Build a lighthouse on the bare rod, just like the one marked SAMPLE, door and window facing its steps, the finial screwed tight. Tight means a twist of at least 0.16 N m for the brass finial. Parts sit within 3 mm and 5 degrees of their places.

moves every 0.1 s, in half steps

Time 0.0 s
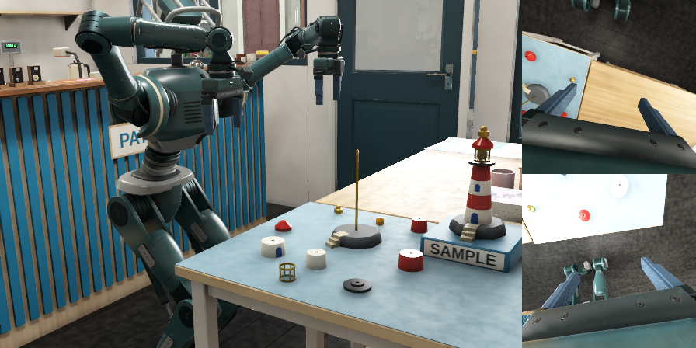C513 R477555603500600500446500416110e401494608 L551548682500600500553500585110e535506754

hold
B501499499
B503496497
B505492494
B507488491
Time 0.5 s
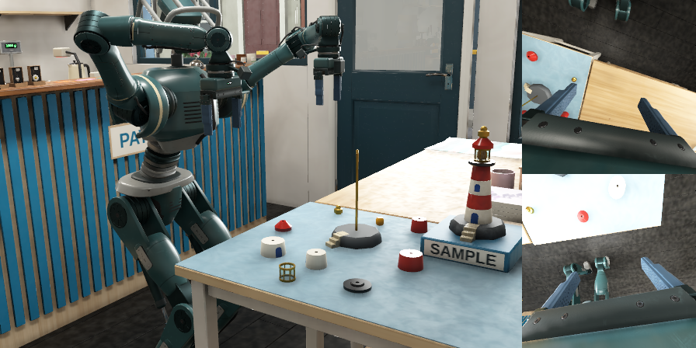C513 R476555600500600500446500416110e401494606 L551548679500600500553500585110e536506751

B510484489
B513480486
B515476484
B516473481
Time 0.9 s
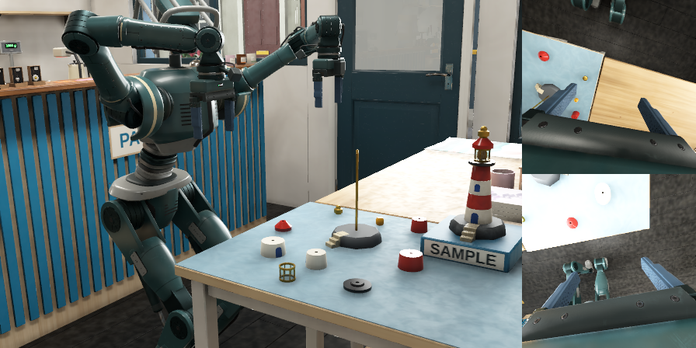C513 R471555588500600500442500418110e396494597 L549548664500600500557500582110e537506737

B517471479
B519469478
B521466476
B522464475
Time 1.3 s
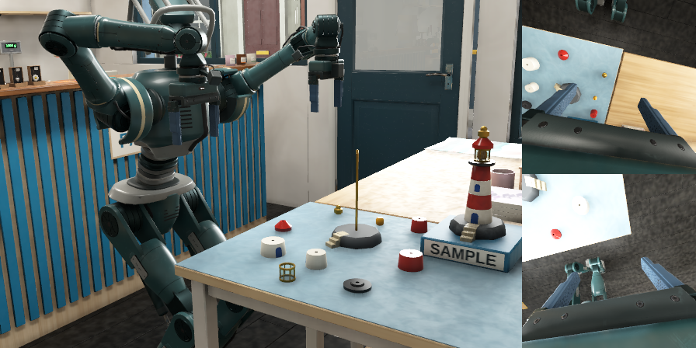C513 R461555570500600500437500423110e387494584 L544548640500600500562500578110e537506713

B522463474
B522463473
B523462472
B523462473
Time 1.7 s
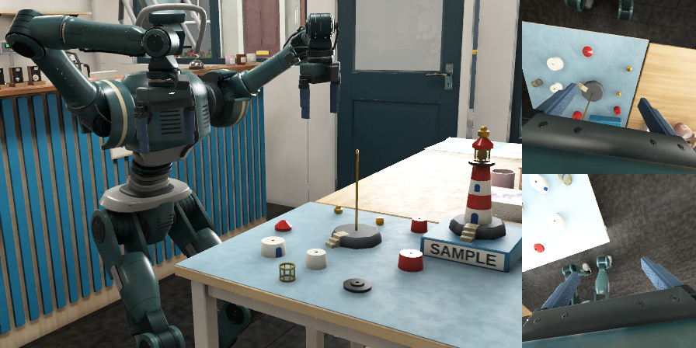C513 R448555548500600500431500428110e375494568 L536548611500600500569500573110e536506685

B523462474
B522463474
B522465475
B521467476
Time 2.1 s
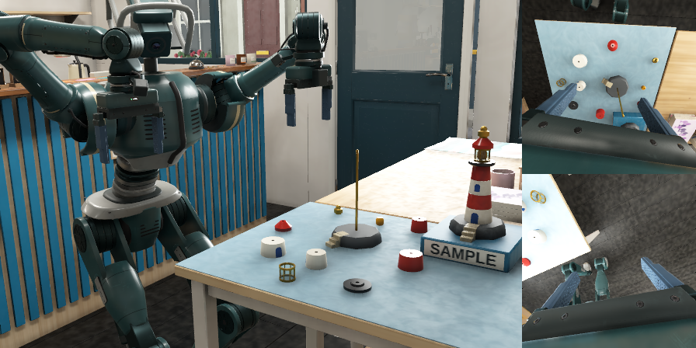C513 R433555528500600500425500434110e363494554 L527548583500600500574500567110e532506657

B519469478
B517471480
B516474481
B514477483
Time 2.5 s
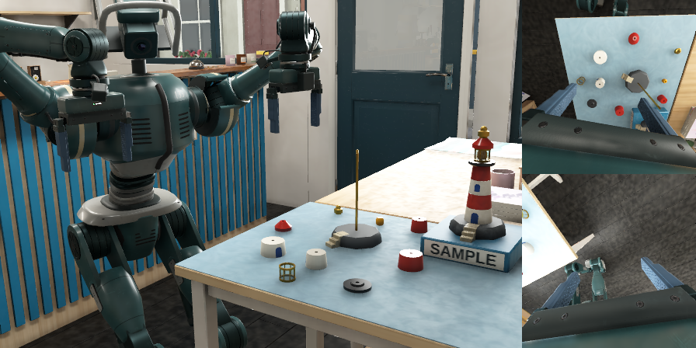C513 R420555513500600500421500439110e352494543 L517548562500600500578500562110e527506635

B512481486
B510485489
B507489492
B504492495
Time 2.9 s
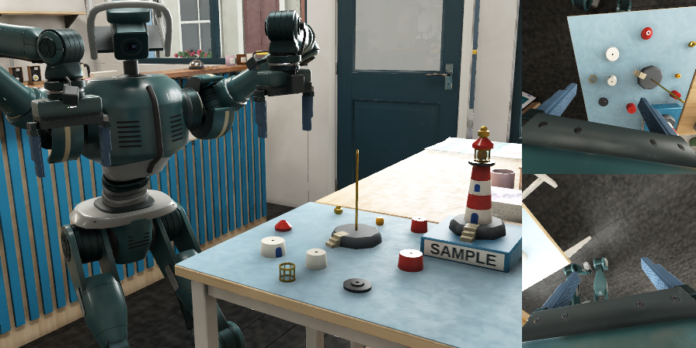C513 R413555504500600500419500442110e345494538 L512549550500600500581500559110e524506623

hold
hold
hold
hold
